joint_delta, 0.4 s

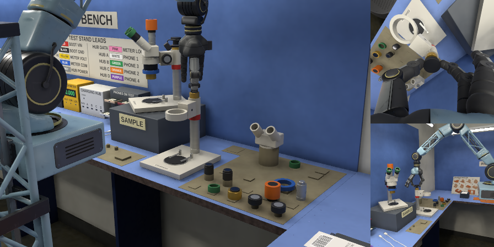R joints 4 32 7 97 -4 49 -34, 754 22 280, 3 2 -100, 78 62 4, 34, tips 0 -30 175, 30 99 174, 0 27 177, -30 106 171. Torso joints 625. Base. Camera -526 -855 599, 78 56 -29, 58 -82 -2

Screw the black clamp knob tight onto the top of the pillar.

R411497387501559498893485t500526490i500495502m500461482r500495503 B500500500
